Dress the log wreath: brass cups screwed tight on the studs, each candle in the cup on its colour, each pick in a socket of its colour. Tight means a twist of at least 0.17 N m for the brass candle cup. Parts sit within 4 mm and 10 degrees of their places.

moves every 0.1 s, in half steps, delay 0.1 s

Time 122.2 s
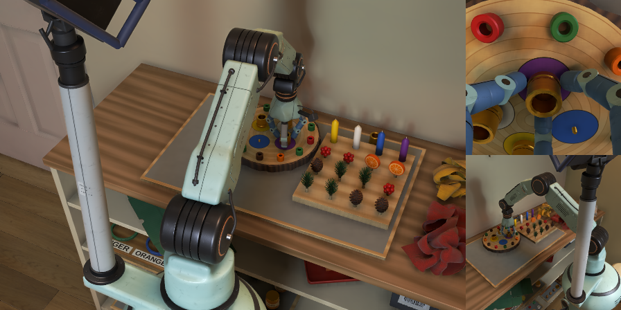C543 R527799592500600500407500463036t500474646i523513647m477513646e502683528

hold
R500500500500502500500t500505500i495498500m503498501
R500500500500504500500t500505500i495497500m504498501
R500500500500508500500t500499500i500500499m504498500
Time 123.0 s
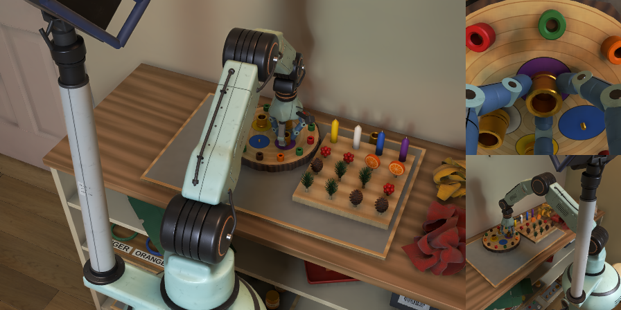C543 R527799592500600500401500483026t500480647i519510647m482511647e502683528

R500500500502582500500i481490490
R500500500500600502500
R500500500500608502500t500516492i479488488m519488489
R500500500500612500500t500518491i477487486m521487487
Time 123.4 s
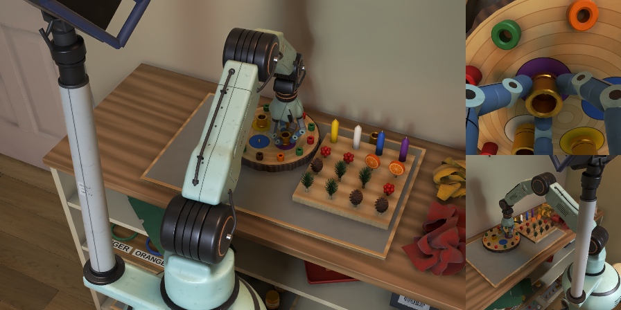C543 R527799592500600500412500547025t500480646i518510646m482510646e503683528

R500500502500610500500t500520490i474486484m524486485
R500500502502610500500
R500500500502610500500
R500500502500610502500i475486485m523486485
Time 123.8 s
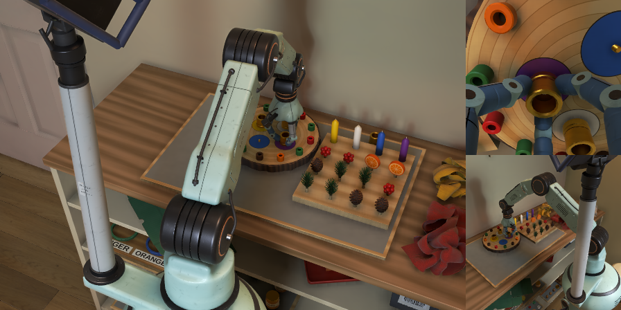C543 R527799592501600500466500594024t500480646i518510646m482510646e502683528

R500500502500610502500
R502500500502612500500
R502500500502610500500
R502500500500610500500
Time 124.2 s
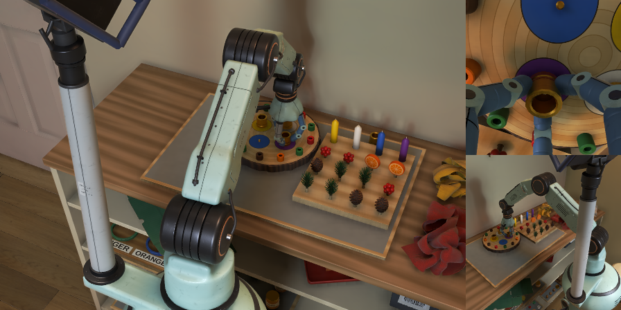C543 R527799592500600500556500583024t500480646i518510646m482510646e503683528

R502500500500610500500
R500500500502610500500
R500500500502610500500
R502502500500610502500
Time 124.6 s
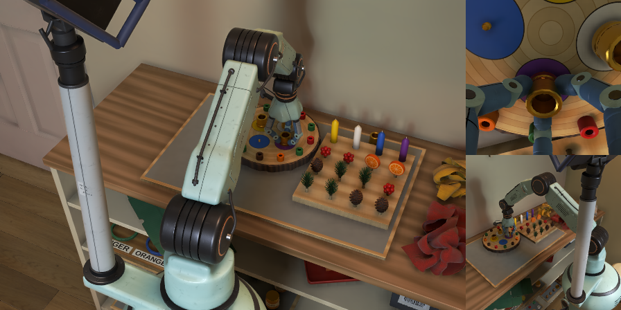C543 R527799592500600500599500515024t500480646i518510646m482510646e502683528

R502502500500610502500
R500500500500610500500
R500502500500610500500
R500502500500608500500
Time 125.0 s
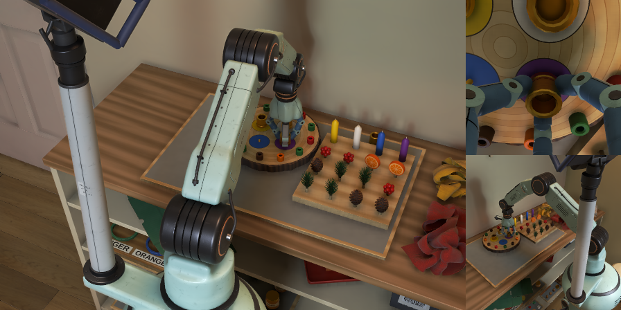C543 R527799592500600500577500436024t500480646i518510646m482510646e503684528

R500502500500592500500
R500502500500568500500
R502502500500538500500
R502502500500514500500
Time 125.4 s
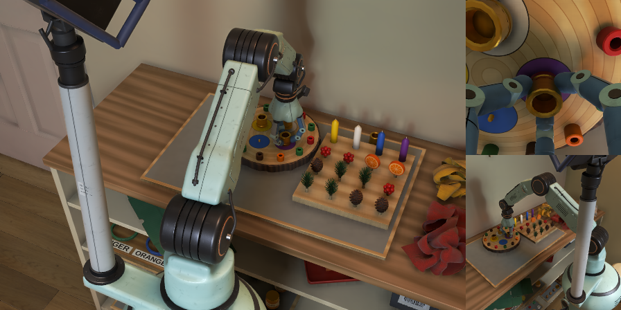C543 R527799592500600500527500404024t500480646i519509646m484511646e503684528

hold
Ri473489485m521483486
R502502500500502500500t500521489i471488483m523482484
R502502500500512500500t500522488i470487482m524481483
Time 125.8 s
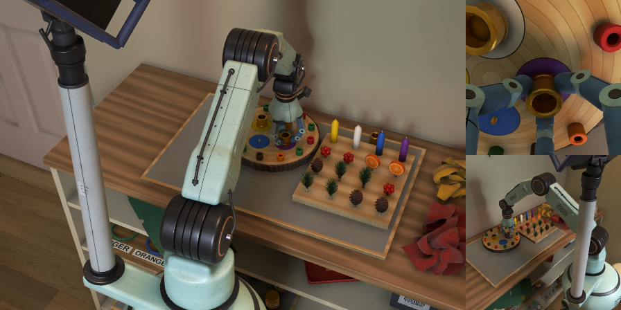C543 R527799592500600500524500403024t500480646i519509646m484511646e503684528

R502500500500522500500i470487481
R502502500500516500500m524480482
hold
R502500500500502500500t500523487i469490481
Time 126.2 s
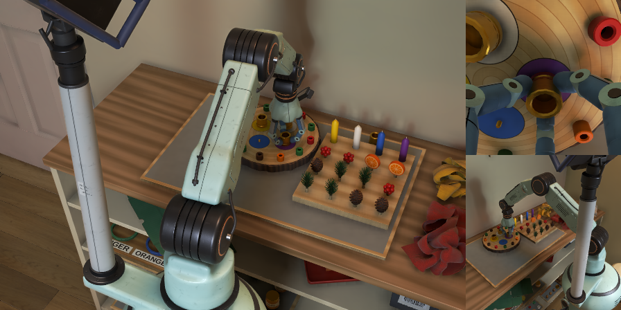C543 R527799592500600500514500401025t500480646i519508646m484512646e503684528

hold
Rt500518491i475492487m518483487
Rt500506498i491497497m507494497
Rt500499500i501500500m499500500
Rt500497500i503501500m498501500
R500500500t500495500i505502500m497502500
Rt500494500i505505500m495502500
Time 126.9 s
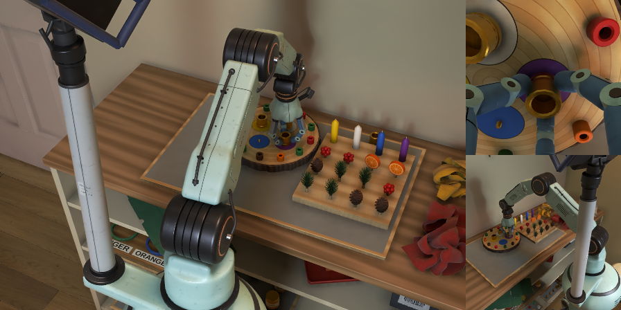C543 R527799592500600500513500401028t500478647i520508646m482513646e503684528

Rt500495500i503505500m494501500
Rm496500500
Ri500502500
hold
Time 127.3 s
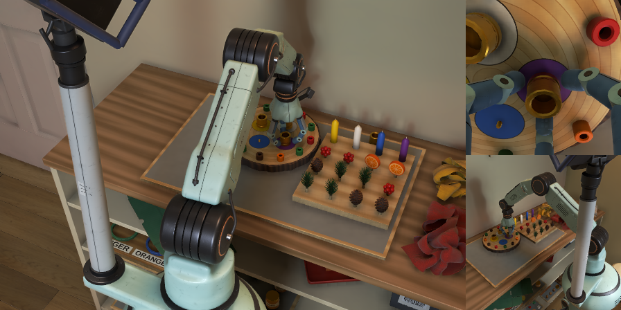C543 R527799592500600500513500401040t500472646i525513646m476515646e503683528

R500494500
R500474500
R506452499500498500500
R533438499500484498500
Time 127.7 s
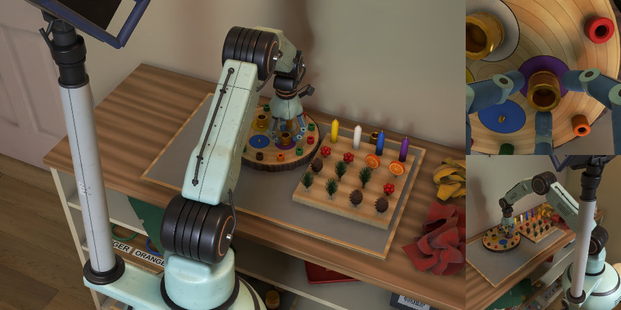C543 R527795592500600500513500401041t500472646i525514646m475515646e502682527

R562434502500470498500
R587444504501460496500
R601458504501452496500
R605470503499446494500
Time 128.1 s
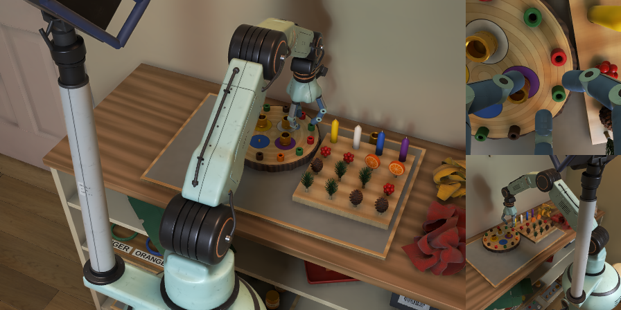C543 R542783593502600501537500407041t500472646i525514646m475515646e506679523

R607474503499442494500
R605476503499438494500
R605476505499438492500
R607476505497436491500
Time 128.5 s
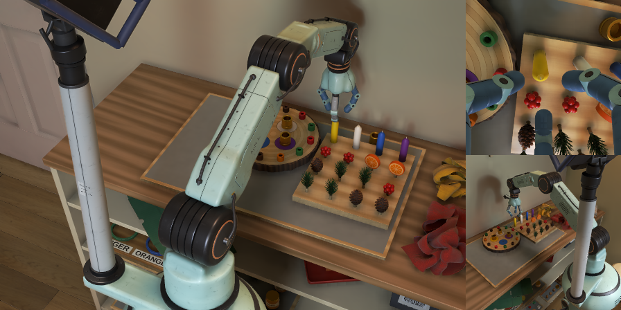C543 R565776593505600502574498433041t500472646i525514646m475515646e516686523

R603484504497436491500
R593516503495438491500
R577550502495440493500
R548580504495444493500
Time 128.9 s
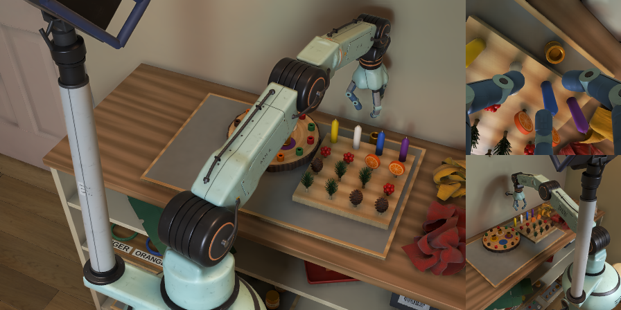C543 R587777594509600502596492474041t500472646i525514646m475515646e527702524

R524594504497450493500
R508582501497466495500
R502556500499484496500
R500528502500492498500
